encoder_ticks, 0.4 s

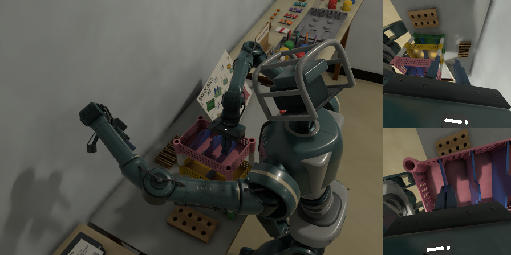R joints 107 18 -84 123 -76 77 23, 277 44 316, 3 26 -97, 99 -10 0, 3. L joints 109 35 -87 52 -63 109 -82, 548 245 419, -12 -35 -93, 95 -32 0, 34. Torso joints 362. Base. Camera -150 789 1291, 43 -57 -70, -85 -52 -10
3263,2247,1098,3448,1180,2921,2311,3,3288,2444,1061,2645,1333,3290,1113,34,362,0,0,2048

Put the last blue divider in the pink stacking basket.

3258,2247,1091,3452,1170,2917,2315,20,3288,2443,1061,2643,1333,3291,1113,34,362,0,0,2048
